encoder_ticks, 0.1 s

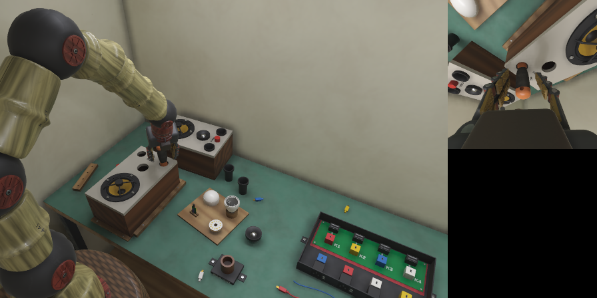R joints -14 -1 47 97 47 24 96, 550 219 178, 23 37 -90, -84 54 1, 64. Torso joints 276. Base. Camera -30 -477 954, 61 45 -65, 59 -81 0
1886,2035,2583,3155,2578,2326,3145,64,276,0,0,2048

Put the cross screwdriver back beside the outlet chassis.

1938,1895,2788,3093,2878,2368,2831,64,276,0,0,2048
